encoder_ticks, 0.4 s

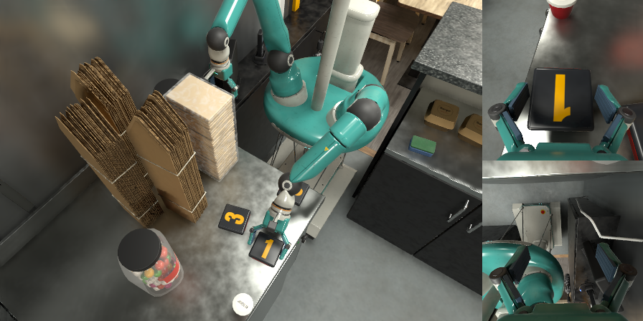R joints -1 -5 119 -22 68 10, 340 -280 139, 0 0 -100, 0 -100 0, 96. L joints -7 48 86 -98 26 -85, 729 175 16, 73 12 -67, 16 -99 0, 96. Torso joints 521. Camera 1017 329 1049, -42 -34 -84, -58 81 -3
2037,1987,3406,1801,2821,2157,96,1967,2600,3028,931,2344,1077,96,521

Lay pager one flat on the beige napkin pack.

2037,1987,3405,1801,2821,2157,96,1969,2604,3028,920,2343,1088,96,521
